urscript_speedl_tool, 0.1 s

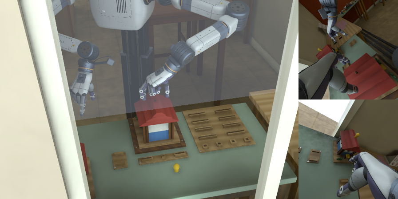R -288 865 1203, 0 100 0, -30 0 -95, 66, tips 15 -9 124, 15 100 125, 6 43 74, -10 40 66, -21 39 59. L -5 846 1230, -1 100 0, 99 1 12, 80, tips 15 -1 125, 24 -94 126, 6 -97 125, -10 -40 66, -21 -39 60. Base. Camera 1066, -2 57 82, 100 4 0

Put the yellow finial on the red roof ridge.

speedl(in_tool([0.000, 0.000, 0.000, 0.00, 0.00, 0.00]), a=5) # right
rq_move(81) # right
set_thumb([0.000, 0.000, 0.000]) # right
set_index([0.000, 0.000, 0.000]) # right
set_middle([0.000, 0.000, 0.000]) # right
set_ring([0.000, 0.000, 0.000]) # right
set_little([0.000, 0.000, 0.000]) # right
speedl(in_tool([-0.158, 0.039, 0.043, 0.00, -0.01, -0.23]), a=5) # left
rq_move(82) # left
set_thumb([0.001, -0.040, -0.008]) # left
set_index([0.001, 0.051, 0.001]) # left
set_middle([0.000, 0.063, 0.000]) # left
set_ring([0.000, 0.000, 0.000]) # left
set_little([0.000, 0.000, 0.000]) # left
set_base([0.000, 0.000, 0.00])
